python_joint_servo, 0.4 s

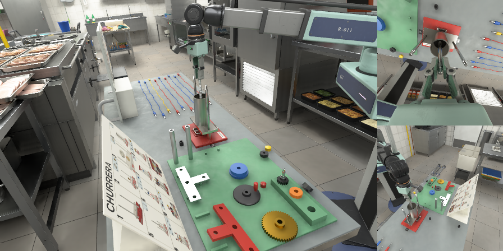R joints -5 100 113 113 0 -100 -41, 722 58 282, 0 0 -100, 72 -70 0, 11. Torso joints 703. Base. Camera 543 965 568, 23 -84 -49, -97 -21 -9
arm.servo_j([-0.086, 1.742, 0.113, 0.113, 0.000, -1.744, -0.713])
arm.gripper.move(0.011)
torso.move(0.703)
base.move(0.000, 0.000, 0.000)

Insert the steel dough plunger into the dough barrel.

arm.servo_j([-0.086, 1.710, 0.111, 0.111, 0.000, -1.712, -0.713])
arm.gripper.move(0.000)
